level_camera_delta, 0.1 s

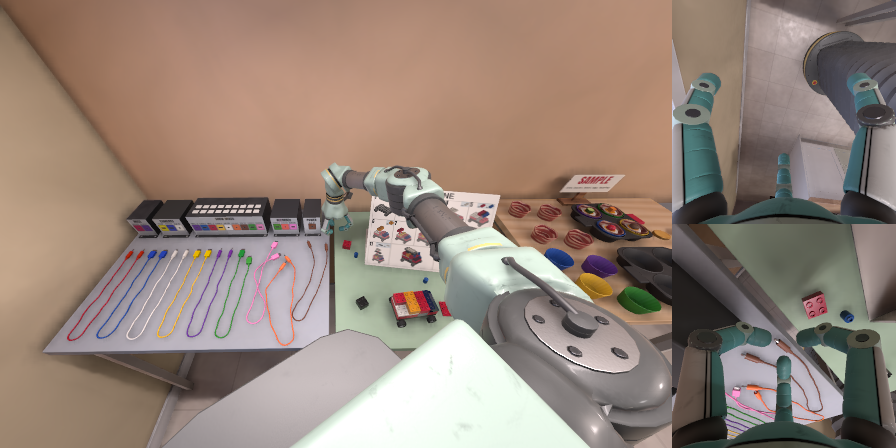R -3 638 603, -1 100 0, 38 0 -93, 31, tips 0 -24 133, 20 12 133, -20 12 133. L -475 296 -82, 0 100 0, 70 0 72, 142, tips 0 82 147, 71 -41 147, -71 -41 147. Base. Head -31 45. Camera 725, 0 71 70, 100 0 0

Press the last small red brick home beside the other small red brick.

R541534490501462500501t500500500i500500500m500500500 L501499500 B500500500
